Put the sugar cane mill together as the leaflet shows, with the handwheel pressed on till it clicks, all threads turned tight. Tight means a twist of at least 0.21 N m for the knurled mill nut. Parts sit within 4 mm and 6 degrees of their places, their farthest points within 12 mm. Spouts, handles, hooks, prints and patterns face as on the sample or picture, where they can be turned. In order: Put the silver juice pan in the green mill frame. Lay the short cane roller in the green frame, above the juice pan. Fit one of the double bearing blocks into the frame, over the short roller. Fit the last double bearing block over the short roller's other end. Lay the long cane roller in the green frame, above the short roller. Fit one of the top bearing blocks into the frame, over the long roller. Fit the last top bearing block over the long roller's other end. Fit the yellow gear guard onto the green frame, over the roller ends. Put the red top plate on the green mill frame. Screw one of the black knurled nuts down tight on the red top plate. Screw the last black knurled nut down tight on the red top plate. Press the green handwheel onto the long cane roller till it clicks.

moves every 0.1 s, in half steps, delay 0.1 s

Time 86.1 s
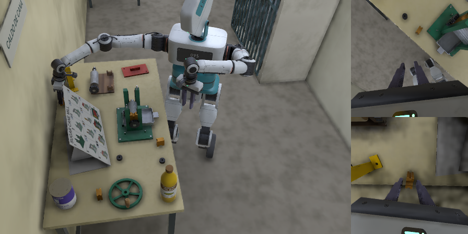C547 R339856601486599500502500400047e406782649 L527807548500600500415500552033e597754568

hold
hold
R500500500500500500495
hold
R500500500500500500495
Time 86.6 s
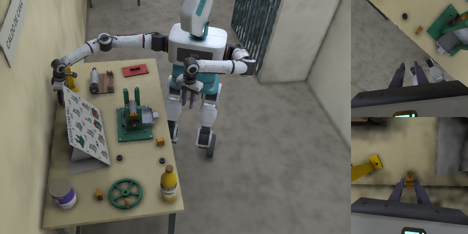C547 R339856601486599500502500400037e406782649 L527807548500600500415500552033e597754568

hold
R500500500500500500495
hold
R500500500500500500495
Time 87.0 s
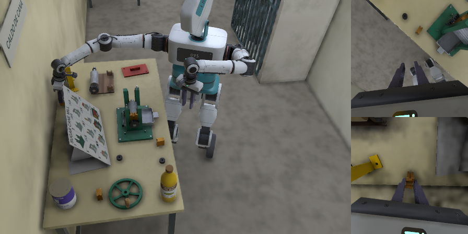C547 R339856601486599500502500400027e406782649 L527807548500600500415500552033e597754568

hold
R500500500500500500495
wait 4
R500490500
R502474499
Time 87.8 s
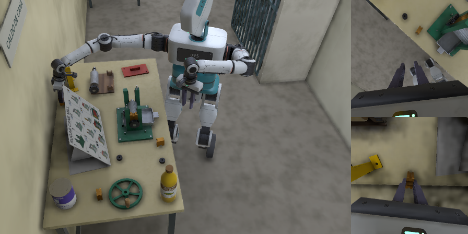C547 R339856601486599500502500400023e406782649 L527807548500600500415500552033e597754568

R506450499
R511430498
R524420497
R537418495500498500500
